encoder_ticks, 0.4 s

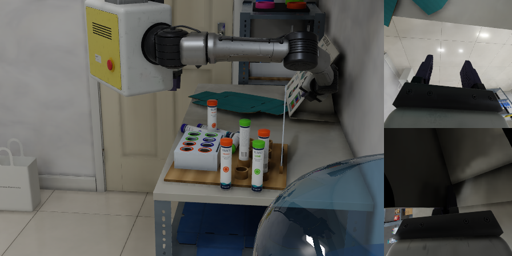R joints 92 39 -123 76 2 34 118, 649 -177 970, 26 83 -48, 65 -52 -55, 3. L joints 83 68 -104 137 79 -75 27, 322 265 941, -8 -9 -99, -67 -73 12, 60. Torso joints 357. Base. Camera -741 -1607 1528, 49 80 -34, 85 -52 0
3096,2496,653,2908,2066,2437,3386,3,2990,2825,869,3611,2949,1196,2360,60,357,0,0,2048

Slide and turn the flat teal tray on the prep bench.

3100,2499,656,2907,2086,2466,3414,2,2990,2825,869,3611,2949,1196,2359,60,357,0,0,2048
